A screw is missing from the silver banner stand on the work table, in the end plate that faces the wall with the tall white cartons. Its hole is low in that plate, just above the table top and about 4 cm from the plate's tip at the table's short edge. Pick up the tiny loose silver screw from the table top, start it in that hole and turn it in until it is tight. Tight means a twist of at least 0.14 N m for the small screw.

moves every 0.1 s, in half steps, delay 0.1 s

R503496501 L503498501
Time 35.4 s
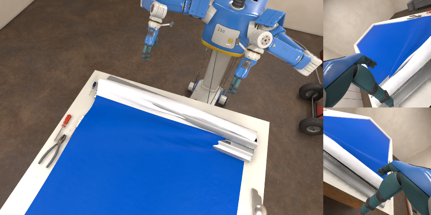C559 R493716478500600500454500411096t515488623i521606624m504606625e485698575 L595698412500600500546500589096t515512623i521394624m504394625e683684435

Rm500498500
Ri498500500m500481499
Ri496500500m500456485
Ri495500500m501445462
Rm502458456
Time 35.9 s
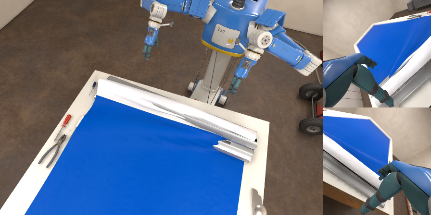C559 R493716477500600500454500411086t515488623i518605624m504573618e485698575 L595698412500600500546500589096t515512623i521394624m504394625e683684435

Ri498500500m502482468
hold
Rm500499494
Rm500500496
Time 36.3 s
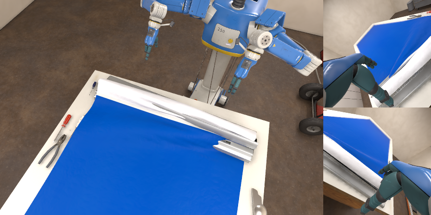C559 R493716477500600500454500411072t515488623i516605624m506544578e485698575 L595698412500600500546500589096t515512623i521394624m504394625e683684435

hold
Rm500500498 Li501500500
Li502500500m501500500
Li502500500m502500500
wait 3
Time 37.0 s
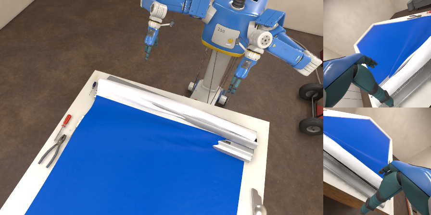C559 R493716477500600500454500411072t515488623i516605624m506544574e485698575 L595698412500600500546500589096t515512623i523394624m506394625e683684435

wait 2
B500498500
B500494502
B500488504
B500482505
R494500506 B500475507
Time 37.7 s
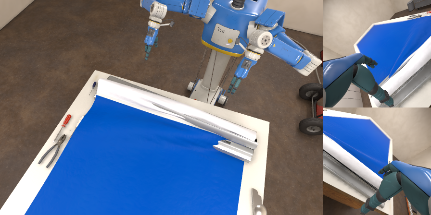C559 R492715477500600500455500411072t515488623i516605624m506544574e483698576 L595698412500600500546500589096t515512623i523394624m506394625e682684436

B500469509
B500463511
B500458512
B500453513
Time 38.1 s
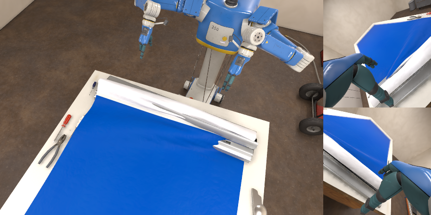C559 R483715480500600500457500410072t515488623i516605624m506544574e472698578 L587698417500600500543500590096t515512623i523394624m506394625e673684443

B500449515
B500444517
B500439518
B501435518
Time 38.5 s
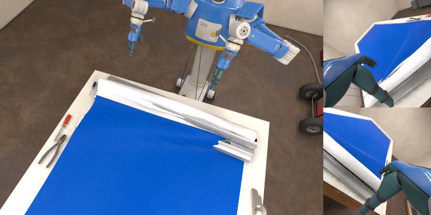C559 R468715483500600500461500408072t515488623i516605624m506544574e453698581 L574698425500600500540500592096t515512623i523394624m506394625e660684455

B501432519
B501429520
B500427521
B501426522
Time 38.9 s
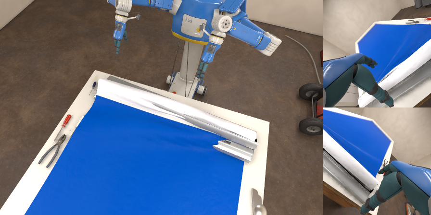C559 R447715487500600500466500406072t515488623i516605624m506544574e426698584 L556698435500600500534500594096t515512623i523394624m506394625e640684469

B501424523
B501422523
B500423522
B501422522
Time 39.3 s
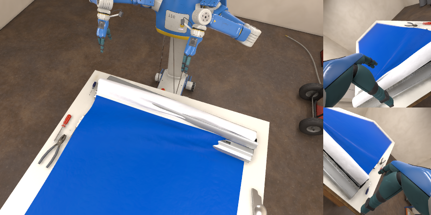C559 R423715490500600500472500404072t515488623i516605624m506544574e397698584 L536698445500600500528500596096t515512623i523394624m506394625e618684484

B501423522
B501423522
B501426522
B501428521
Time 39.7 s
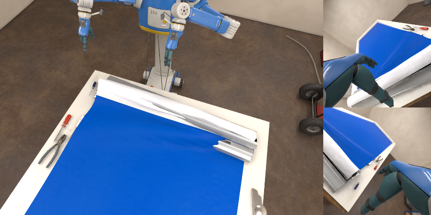C559 R399716491500600500478500402072t515488623i516605624m506544574e367698584 L514698453500600500522500598096t515512623i523394624m506394625e594684498

B501430520
B500432519
B500437518
B500441517
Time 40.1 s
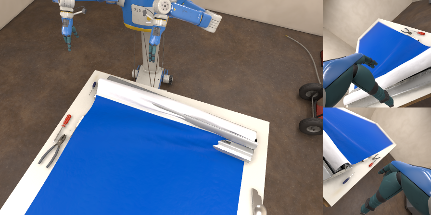C559 R377716491500600500484500401072t515488623i516605624m506544574e340698582 L494698460500600500516500599096t515512623i523394624m506394625e571684509

B501445516
B500450515
B500455513
L507498502 B500460511
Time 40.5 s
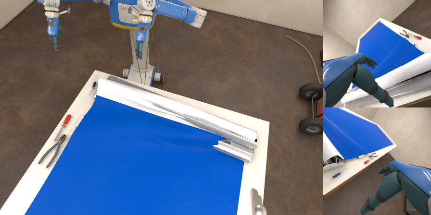C559 R359716490500600500489500401072t515488623i516605624m506544574e318698579 L478698464500600500512500599096t515512623i523394624m506394625e553684517

B500466510
B500472509
B500478507
B500484504
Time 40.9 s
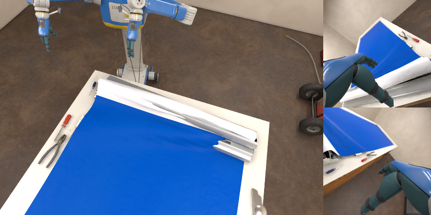C559 R348716489501600500492500400072t515488623i516605624m506544574e305698576 L467698467500600500509500600096t515512623i523394624m506394625e541684522

B500490502
B500495502
B501494504
B503487508
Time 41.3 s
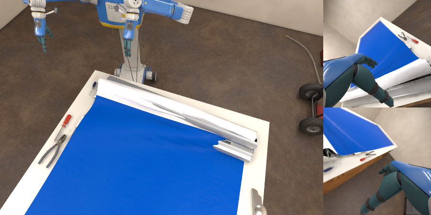C559 R344716488500600500492500400072t515488623i516605624m506544574e300698575 L464698468500600500508500600096t515512623i523394624m506394625e537684524

B506477513
B509468518
B511458523
B513451528
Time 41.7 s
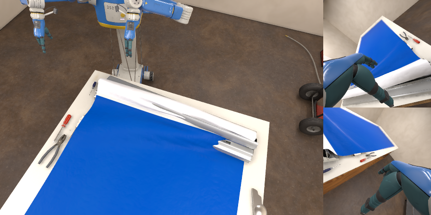C559 R343715484499600500496500400072t515488623i516605624m506544574e293698569 L464698467499600500504500600096t515512623i523394624m506394625e532684525

B515445532
B517440535
B518435538
B519433539
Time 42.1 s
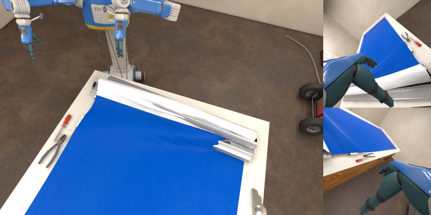C559 R330715472500600500505500400072t515488623i516605624m506544574e274698553 L451698466500600500496500600096t515512623i523394624m506394625e516684529

B520431540
B521429541
B520430541
B519433539
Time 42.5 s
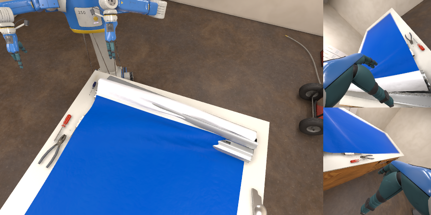C559 R319715454500600500516500401072t515488623i516605624m506544574e254698528 L440698462500600500484500599096t515512623i523394624m506394625e496684533

B518435538
B517440535
B515446532
B513452528
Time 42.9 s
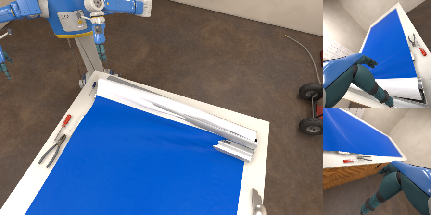C559 R308716436501600500527500404072t515488623i516605624m506544574e237698503 L428698457500600500473500596096t515512623i523394624m506394625e477684534

B511460523
B508468518
B506478513
B503487508
